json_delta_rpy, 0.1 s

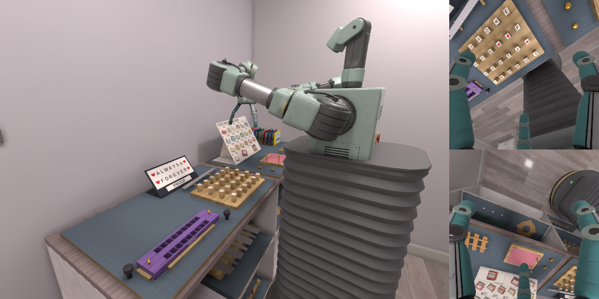R 165 -590 278, 0 0 -100, 0 100 0, 142, tips 0 -82 147, 71 41 147, -71 41 147. L 452 -30 334, 0 0 -100, 0 -100 0, 142, tips 0 82 147, 71 -41 147, -71 -41 147. Base. Camera -95 824 492, 61 -74 -28, -78 -63 -2

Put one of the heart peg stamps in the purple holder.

{"base": {"forward": 3.8, "left": -13.1, "turn_left": -0.3}}
